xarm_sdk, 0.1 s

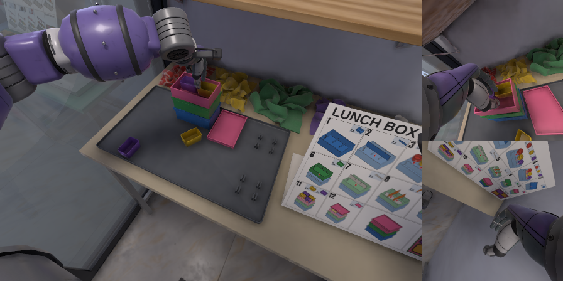R 261 -272 281, -79 -26 -55, 60 -48 -64, 46, tips 15 16 124, 21 78 125, 4 78 125, -12 79 122. L 567 260 195, 7 -1 -100, -95 -29 -7, 18, tips 15 -30 124, 24 -63 126, 7 -63 126, -10 -40 66. Base. Head 24 54. Camera 135 30 567, 54 24 -81, 41 -91 0
right.set_servo_cartesian([260.6, -272.4, 281.3, -130.9, 32.1, 83.1])
right.set_gripper_position(410)
right.move_thumb(15.1, 16.4, 123.8)
right.move_index(21.0, 77.6, 125.4)
right.move_middle(4.1, 77.7, 125.0)
right.move_ring(-12.4, 78.6, 121.8)
left.set_servo_cartesian([566.7, 259.9, 194.9, -176.1, -1.7, -73.3])
left.set_gripper_position(158)
left.move_thumb(14.6, -30.1, 124.4)
left.move_index(24.2, -62.9, 125.5)
left.move_middle(6.7, -63.1, 125.6)
left.move_ring(-9.8, -40.1, 65.7)
base.move(0.0, 0.0, 0.0)
head.move(24.0, 54.0)

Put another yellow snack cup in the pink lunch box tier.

right.set_servo_cartesian([260.7, -272.7, 281.2, -130.9, 32.1, 83.1])
right.set_gripper_position(408)
right.move_thumb(15.0, 16.7, 124.3)
right.move_index(20.9, 77.8, 125.4)
right.move_middle(4.0, 77.6, 125.1)
right.move_ring(-12.5, 78.7, 121.7)
left.set_servo_cartesian([550.8, 263.2, 186.1, -177.9, -1.3, -64.4])
left.set_gripper_position(162)
left.move_thumb(14.7, -29.8, 124.4)
left.move_index(24.2, -63.2, 125.5)
left.move_middle(6.7, -63.4, 125.6)
left.move_ring(-9.8, -40.4, 65.1)
